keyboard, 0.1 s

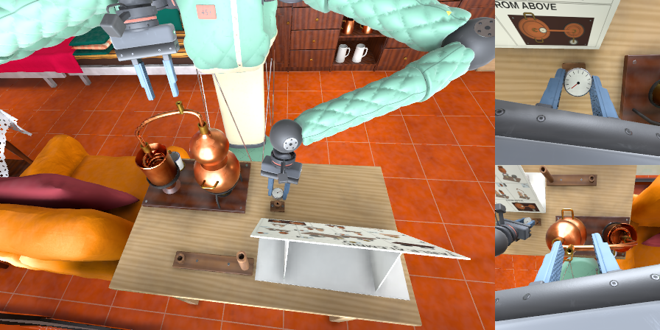R -208 305 424, 4 94 -33, -99 -1 -13, 42. L 43 664 362, -10 95 -30, -94 0 34, 36. Camera 762, -7 81 58, 100 8 0

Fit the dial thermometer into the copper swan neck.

R> a19 f2 s15 e1 L> a5 r22 w1 x9
